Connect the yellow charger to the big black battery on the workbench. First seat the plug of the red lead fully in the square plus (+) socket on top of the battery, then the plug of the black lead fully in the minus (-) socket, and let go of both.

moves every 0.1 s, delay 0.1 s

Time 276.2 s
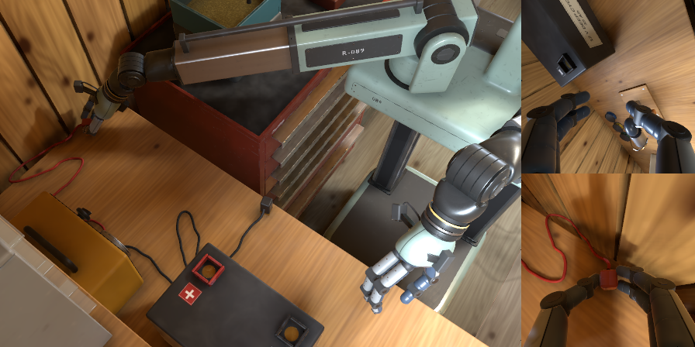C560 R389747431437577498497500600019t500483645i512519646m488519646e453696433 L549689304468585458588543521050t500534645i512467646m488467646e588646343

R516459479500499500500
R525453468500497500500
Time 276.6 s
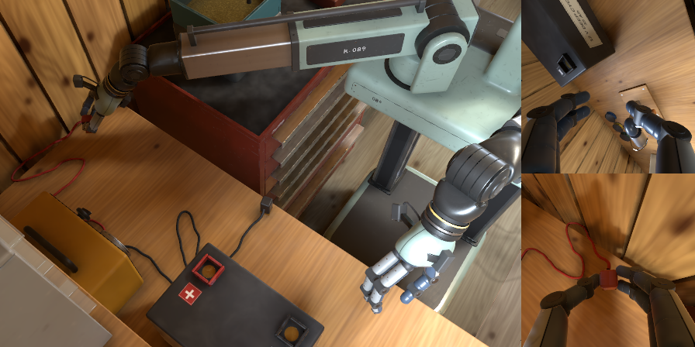C560 R395734423437577497496500600019t500483645i512519646m488519646e457687429 L549689304469585458588543521050t500534645i512467646m488467646e588646343

R542455447500487500500
R543458446500484500500
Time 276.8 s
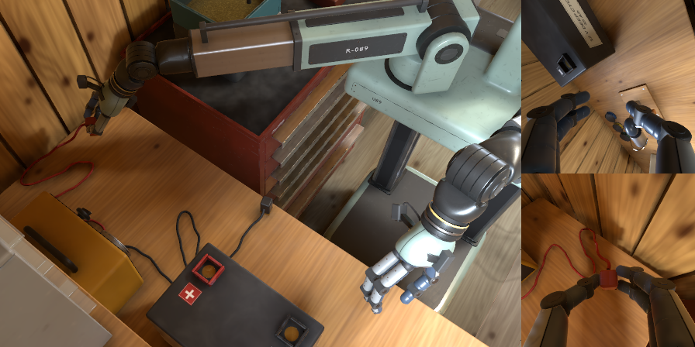C560 R402726415437577494490500599019t500483645i512518646m488518646e463680424 L549689304469585458588543521050t500534645i512467646m488467646e588646343

R544461444500483500500
R545464444500482500500
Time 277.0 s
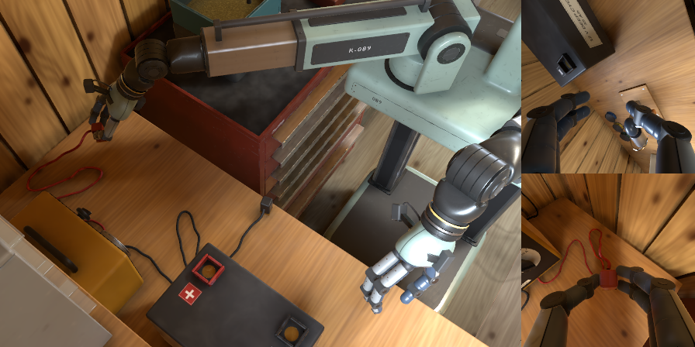C560 R409720406438577488481500598019t500483645i512518646m488518646e470674419 L549689304469585458588543521050t500534645i512467646m488467646e588646343

R545466442500482500500
R546467442500482500500
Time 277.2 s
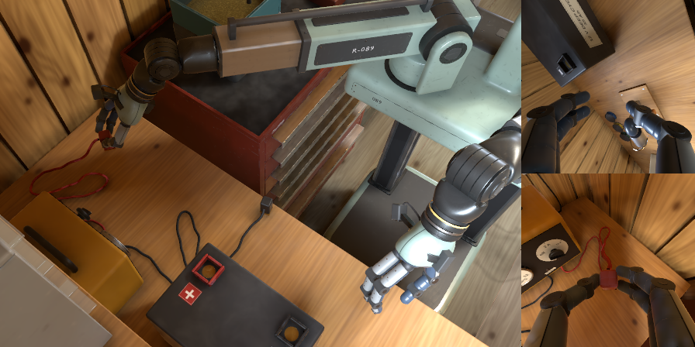C560 R417714396439577482471499596019t500483645i512518646m488518646e477669415 L549689304469585458588543521050t500534645i512467646m488467646e588646343

R546469441500482500500
R547471441500481500500
